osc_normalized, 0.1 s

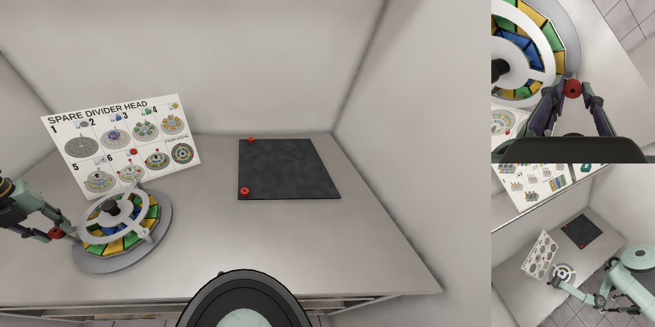R 438 480 101, 1 0 -100, -72 69 -1, 30. Base. Camera 239 -2 509, 73 -2 -68, -2 -100 0

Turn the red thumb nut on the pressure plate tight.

[0.000, 0.000, 0.000, 0.004, 0.000, -0.322, 0.63, 0.000, 0.000, 0.000]
